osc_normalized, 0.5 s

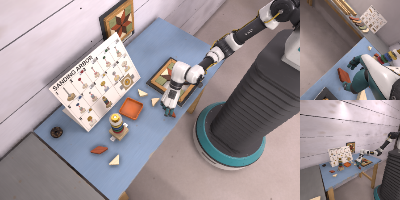R 486 -323 48, 0 0 -100, 94 33 0, 47, tips 15 16 124, 24 78 125, 7 78 125, -10 40 66, -22 39 60. Base. Camera 940 -83 1051, -37 -31 -88, -68 73 3

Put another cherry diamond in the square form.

[-0.014, 0.000, -0.064, 0.002, 0.000, 0.014, 0.14, -0.001, 0.027, 0.000, 0.000, -0.021, 0.000, 0.000, -0.025, 0.000, 0.000, 0.000, 0.000, 0.000, 0.000, 0.000, 0.000, 0.000, 0.000]
